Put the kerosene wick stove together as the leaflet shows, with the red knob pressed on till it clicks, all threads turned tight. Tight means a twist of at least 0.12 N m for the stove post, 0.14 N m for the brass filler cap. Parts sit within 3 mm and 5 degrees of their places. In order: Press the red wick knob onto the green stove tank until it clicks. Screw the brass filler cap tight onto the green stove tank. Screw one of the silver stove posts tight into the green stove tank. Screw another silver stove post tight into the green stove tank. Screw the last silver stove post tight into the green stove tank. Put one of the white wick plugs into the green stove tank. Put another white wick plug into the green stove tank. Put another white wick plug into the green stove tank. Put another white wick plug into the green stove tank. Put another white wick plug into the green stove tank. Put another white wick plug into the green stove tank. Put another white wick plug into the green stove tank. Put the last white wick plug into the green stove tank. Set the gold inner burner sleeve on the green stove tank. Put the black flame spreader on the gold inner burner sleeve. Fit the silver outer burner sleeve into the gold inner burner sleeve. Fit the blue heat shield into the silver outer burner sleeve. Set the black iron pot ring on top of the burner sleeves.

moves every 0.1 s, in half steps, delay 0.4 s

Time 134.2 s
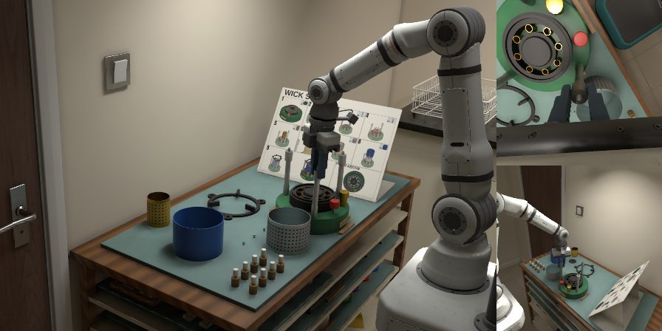C521 R551661646500600500533500406021e609553591

hold
hold
hold
R500500500500454500510
R500500500500408500507
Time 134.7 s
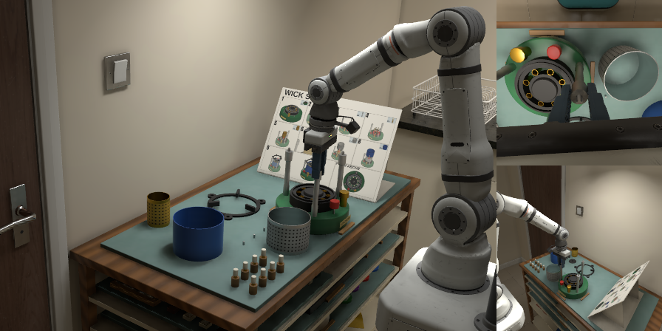C521 R551661645500600500450500414021e609553591

R500500500500392500500
R500500500500390500500
R500500500500390500500
R500500500500390500500
R500500500500390500500
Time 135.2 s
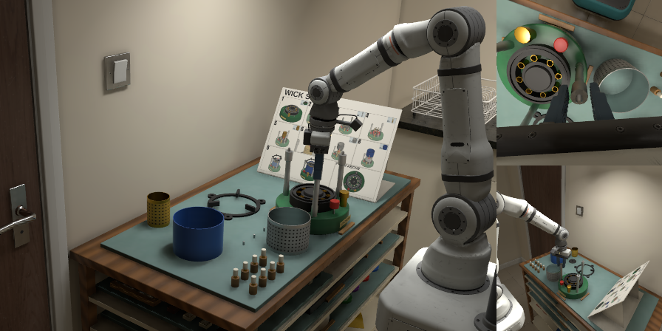C521 R551661645500600500491500400029e610553591

R500498500500390500500
R500498500500390500500
R500500500500390500500
R500500500500390500500
R500500500500390500500
